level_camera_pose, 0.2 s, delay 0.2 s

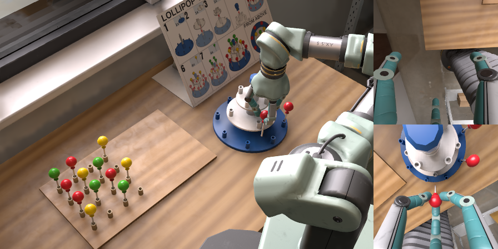R 202 979 917, 0 100 0, 91 0 -41, 20, tips 0 -18 146, 15 8 146, -16 10 146. L -259 784 261, 0 100 0, 31 0 95, 142, tips 0 82 147, 71 -41 147, -71 -41 147. Base. Camera 1887, 0 74 67, 100 0 0
R550745479500600500591500459020t500500500i500500500m500500500 L435696315500600500531500595142t500500500i500500500m500500500 B500500500

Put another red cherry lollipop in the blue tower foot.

R560750484500600500590500457005t500508497i491496496m509493495
